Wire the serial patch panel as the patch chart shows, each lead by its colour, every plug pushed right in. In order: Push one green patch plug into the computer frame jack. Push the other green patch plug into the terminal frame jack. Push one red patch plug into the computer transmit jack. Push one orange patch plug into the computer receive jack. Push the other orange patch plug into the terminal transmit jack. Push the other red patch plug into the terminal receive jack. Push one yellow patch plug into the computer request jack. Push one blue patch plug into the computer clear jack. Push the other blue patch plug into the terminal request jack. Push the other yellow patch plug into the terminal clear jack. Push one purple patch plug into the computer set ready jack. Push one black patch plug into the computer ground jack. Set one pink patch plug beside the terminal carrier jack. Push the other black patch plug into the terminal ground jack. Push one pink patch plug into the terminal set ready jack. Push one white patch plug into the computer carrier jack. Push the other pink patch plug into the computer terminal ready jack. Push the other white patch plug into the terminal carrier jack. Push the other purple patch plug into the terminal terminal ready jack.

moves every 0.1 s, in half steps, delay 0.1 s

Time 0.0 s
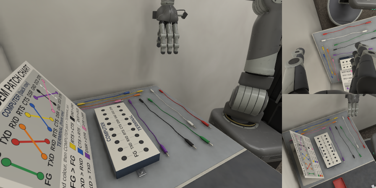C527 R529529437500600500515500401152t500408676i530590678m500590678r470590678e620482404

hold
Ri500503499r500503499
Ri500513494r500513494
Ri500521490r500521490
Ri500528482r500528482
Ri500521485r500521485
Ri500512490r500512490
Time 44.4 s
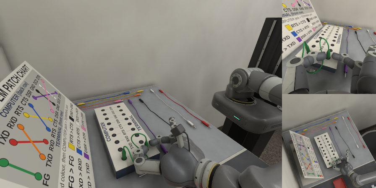C527 R505585329439534572576498565016t500479658i530622660m500519660r470623659e637557320

R538462503t500501500m500499500r500503497
R557452517497500498500r500503497
R558456542483500485500m500499500r500503497
R546466566473500473500i500504497e540402527
R527480574466502465500r500503497e516398532
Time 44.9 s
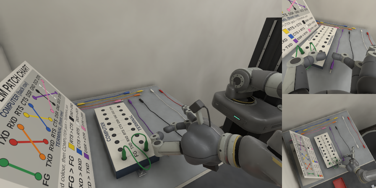C527 R518575335442544568575498566015t500480657i530622659m500518660r470619662e649546323

R514490569464500464500i500502498r500506494e487388538
R503492567465494462500r500507494e478390544
R501494563465486462500e473404544
R500496554469480465500e471418543
R498498553472476467500e465426544
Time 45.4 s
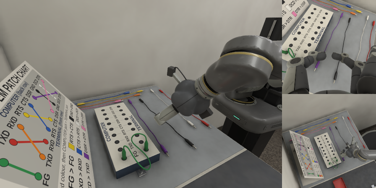C527 R521573353460581543568495573015t500480658i530625657m500518660r470623659e647517334

R497498552475472467500e454412560
R495498551478468466500
R496498554480466466500
R496500554483464465500
R497500555488460466500
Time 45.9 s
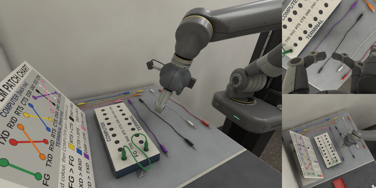C527 R521573367481597515542494591015t500480658i530625657m500518660r470624658e633493353

R498500558491458469500
R498500560495456476500t500499500
R497500562498450486500
R500502562500448493500
R501502563501448498500
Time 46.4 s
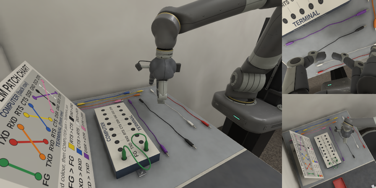C527 R520574383499600505497495600015t500479658i530625657m500518660r470624658e617480374

R501502563500446500500
R504502562500446500500
R505502561502448501500
R506502559502448501500
R506502559500446500500m500501500
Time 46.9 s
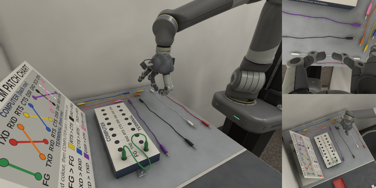C527 R521574399497600505452494587016t500479658i530625657m500518660r470624658e617474391

R508504560500446500500
R512504558500448500500
R514504559500448500500
R515504561502446501500
R517504562502446501500
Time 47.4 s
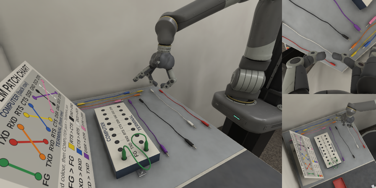C527 R524575417495600502412494547016t500479658i530625657m500519660r470624658e619470406

R520504561501448498500
R521504563501446498500
R523506564500446500500
R528508567500448500500
R528510570500448500500
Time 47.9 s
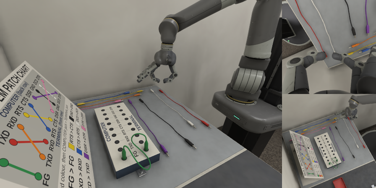C527 R530577435494600499400494496016t500479658i530625657m500519660r470624658e623469417

R530516574503446500500
R516522556503454500500
R486526522500466500500
R474524498501478498500
R485512497
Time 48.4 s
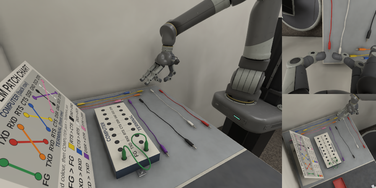C527 R533582448495600497411494456016t500479658i530625657m500519660r470624658e618470413

R499502502
hold
hold
R503518492500502500500
R507538488500504500500
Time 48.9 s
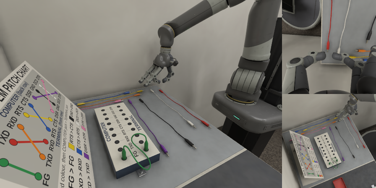C527 R532584448495600497411494454016t500479658i530625657m500519660r470624658e614471410

R506556485500504500500
R505562486
R503548492502502501500
R502528497
R503512500499500502500
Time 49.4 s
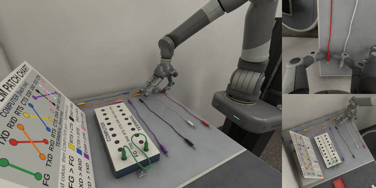C527 R533598444495600498410495456016t500479658i530625657m500519660r470624658e607473405

hold
Rt500499501
Rt500503501m500495500
Rt500504501
Rm500495500
Rt500504501m500494500
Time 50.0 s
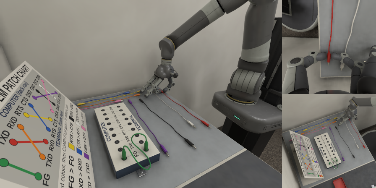C527 R534598444495600497410494456012t500481657i530625657m500516661r470624658e607473405

Rm500494500
Rt500500501m500499499
Rt500501499i500499501m500497498r500499500
Rt500503497i500493506m500494495r500496503
Rt500505497m500491495r500492506
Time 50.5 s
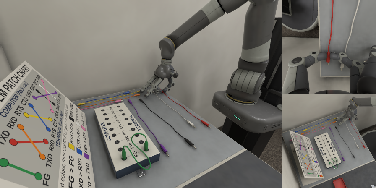C527 R534598444495600497410494456007t500482658i530625657m500513660r470624658e607473405

Rt500502499i500493506m500496498r500494505
Rt500502499i500492506m500497499
Rr500503498
Ri500496503
Ri500497502
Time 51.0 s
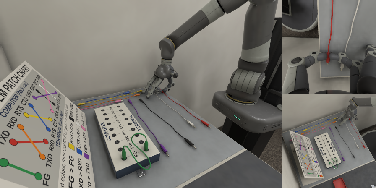C527 R533598444495600497410494456005t500483657i530614666m500511659r470614666e607473405

hold
hold
R498490499m500497499r500502498
R498478499i500501499
R498452493t500503499i500503498r500503497
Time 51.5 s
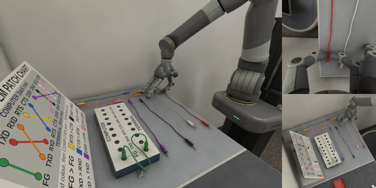C527 R533597444495600497410494456005t500483657i530611667m500511659r470615665e608473405

R497426488
R495404484i500503498
R493392480m500496498r500506495
R492386477
R492386474
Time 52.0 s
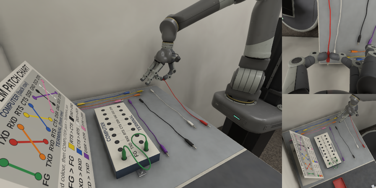C527 R532573440494600497410493456004t500484657i530615665m500511660r470613666e624469418

R490386470497502498500e523502536
R489386467494504495500e503502510
R487390463486506492500e480498473
R483402453481510489500
R472446430477512488500
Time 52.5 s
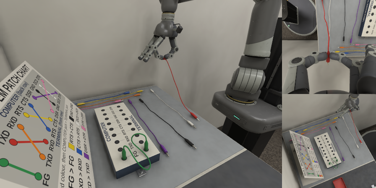C527 R529542431497599490408493461004t500484657i530615665m500511660r470614666e630469426

R463492409474514488500
R457520399471514489500
R457534399467516491500
R457540402464518491500
R457540402464518491500e442526450
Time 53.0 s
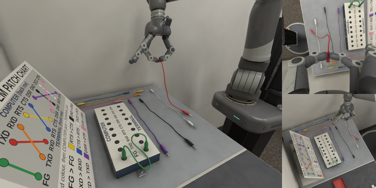C527 R518543405504593464403495475004t500484657i530615665m500511660r470615666e612472404

R456540401463518493500e449526455
R457540399462518495500e455524463
R457540402461520496500e460524466
R456540401462520497500e463526466
R456540401464518499500e465528462
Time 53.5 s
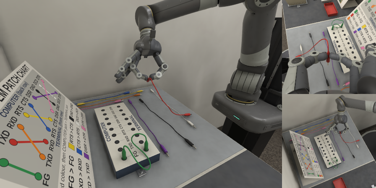C527 R506553377501576434400496494004t500484657i530615665m500511660r470615666e598479392

R456540401466518500500e467530461
R456540401467518501500e469532458
R457542399467518501500e470536456
R459544401469516502500e471540454
R457546402473514503500e472544450
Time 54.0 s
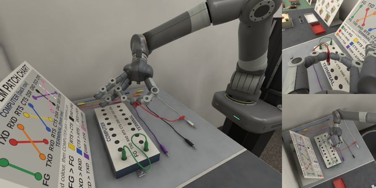C527 R494564348491552415400498510004t500484657i530615665m500511660r470615666e588488380

R459548403480512503500e473546448
R463550409488508503500e476548451
R473546431e482542460
R485540457
R493522480
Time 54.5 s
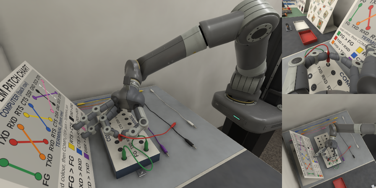C527 R485575327485541410401498516004t500484657i530615665m500511660r470615666e580501368

hold
hold
hold
R501510498500496500500
R503518500500492500500m500495498
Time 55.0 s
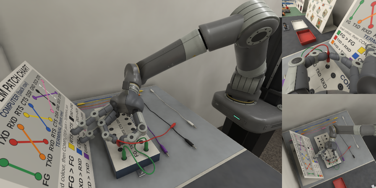C527 R484578324484541410401498516004t500484657i530615665m500511660r470615666e580503366

R502518501
R500510500i500499500r500504497
R500510497i500498501
R500510500t500503499m500495497r500503497
R499508504i500497502m500494497r500501499
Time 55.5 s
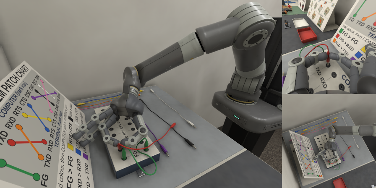C527 R484581324486541410401497513004t500484657i530614665m500511660r470616665e578505366

R497504508i500496503m500495498
R499502509i500496503m500494497r500496503
R499502512498498499500t500504499i500496503r500495503
R499502512i500495503m500493496r500495504
R500500510t500505498i500495503m500492496r500494504
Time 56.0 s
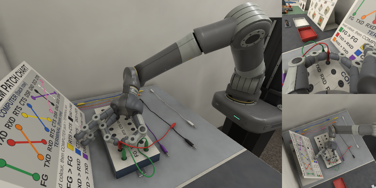C527 R484582326487540409401497513003t500484658i530609669m500511660r470612667e577505367

R500500510t500506497i500494503m500491495r500494504
R499502512i500494503m500490495r500497502
Ri500493504r500496502
R500502503t500507496i500493503r500496502
hold
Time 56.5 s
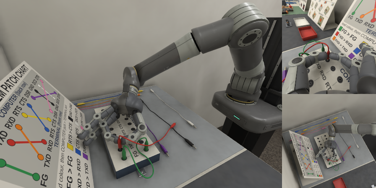C527 R484582328487540409401497513004t500483658i530601673m500511660r470607670e576505369

Ri500496502r500495503
Rr500495503
hold
hold
Rt500509495i500501499m500486492r500500499
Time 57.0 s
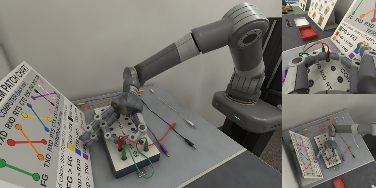C527 R484582328487540409401497513004t500483658i530595676m500511661r470599675e576505369

Rt500511494i500506497m500483490r500503498
Rt500512493i500509496m500482489r500506496
Ri500509495m500482488r500507496
R499502502i500507496m500481488
Rt500513492m500480487r500504498
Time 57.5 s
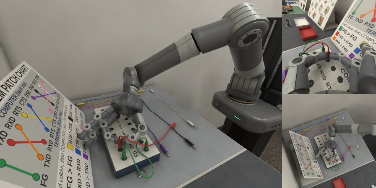C527 R484582328487540409401497513003t500484658i530604672m500510661r470604672e576505369

R500506503m500480486r500502499
R500510503t500514492m500479486
R499514502
R499518502t500515491i500499500m500478485r500499500
R500518503
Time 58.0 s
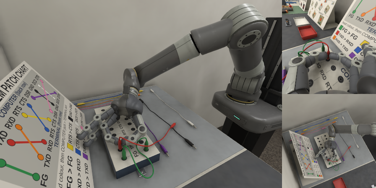C527 R484583328487540409401497513003t500484659i530607670m500510661r470607670e575505369

R500524503t500515490i500499501m500477483r500498501
R499528502e493516490
R499526502t500516490i500498501m500475483
R499526502
R497524500t500517489i500498501m500474482r500498501
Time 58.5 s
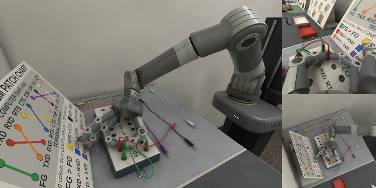C527 R484586328487540409401496513003t500484658i530605671m500510660r470604671e574507367

R500518500t500518488i500499501m500473481
R503518500
R502516501t500519488i500498501m500472480r500498501
R499516502
Rt500519487i500497501m500471478r500497502
